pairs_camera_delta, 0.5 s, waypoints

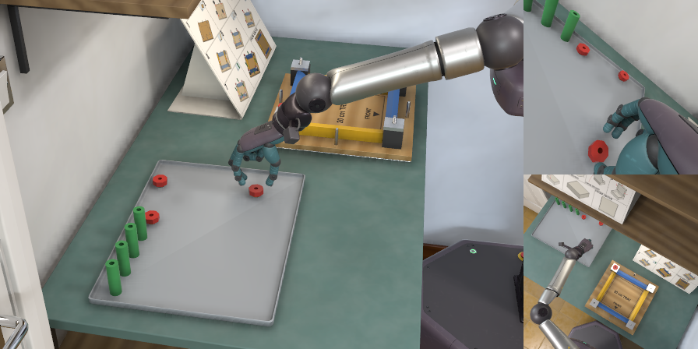R -12 9 1585, 0 82 57, -98 -12 17, 40, tips 14 19 124, 24 74 125, 6 75 125, -10 40 66, -21 39 59. Base. Camera 1755, 0 -82 -57

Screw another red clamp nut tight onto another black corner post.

position x=+0 y=+20 z=+16 rotation rx=-0.2 ry=-0.1 rz=+0.0 grip=+1 thumb thumb_x=+0 thumb_y=+0 thumb_z=+0 index index_x=+0 index_y=+0 index_z=+0 middle middle_x=+1 middle_y=+0 middle_z=+0 ring ring_x=+0 ring_y=+0 ring_z=+0 little little_x=+0 little_y=+0 little_z=+0 | base forward=+0 left=+0 turn_left=+0.0
